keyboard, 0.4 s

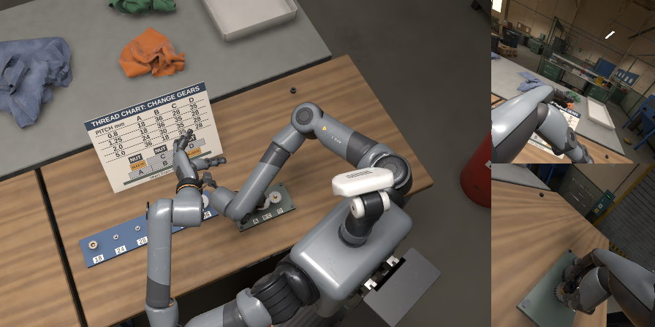R 22 1647 678, 0 100 0, 86 0 51, 26, tips 17 26 124, 25 67 125, 6 68 125, -13 40 67. L -104 1217 662, 53 45 71, 79 4 -61, 96, tips 17 13 122, 29 -106 123, 6 -107 125, -18 -107 121. Base. Camera 2581, 0 89 45, 100 0 0

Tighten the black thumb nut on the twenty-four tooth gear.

R> d2 w1 e3 x22 thumb 0 5 -1 index 0 -4 0 middle 0 -3 0
